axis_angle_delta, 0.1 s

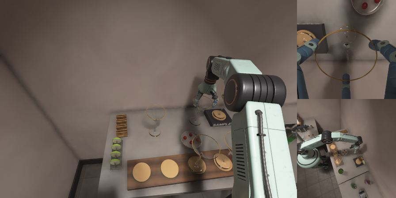R 628 -167 195, 0 0 -100, 50 87 0, 102, tips 0 -63 147, 50 28 147, -50 28 147. Base. Camera 54 203 751, 75 -6 -66, -8 -100 0

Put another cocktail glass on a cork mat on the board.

position: -0.5 0.8 2.6; rotation: -0.01 -1.00 0.05 0.1; gripper: 8.7; thumb: 0.0 0.6 0.1; index: -1.0 -0.5 0.0; middle: 1.0 -0.5 0.0
